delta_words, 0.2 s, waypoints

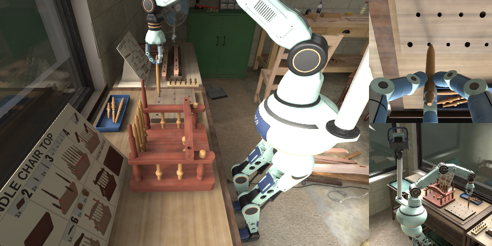R -132 387 1016, 0 100 0, -47 0 -88, 9, tips 0 -13 146, 10 6 146, -10 6 146. Base. Camera 633, 1 61 79, 100 -1 0

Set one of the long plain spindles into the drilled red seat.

R right 8 up 46 near 71 tipaway 0 close 9t500508496i490494494m511494494 B500500500
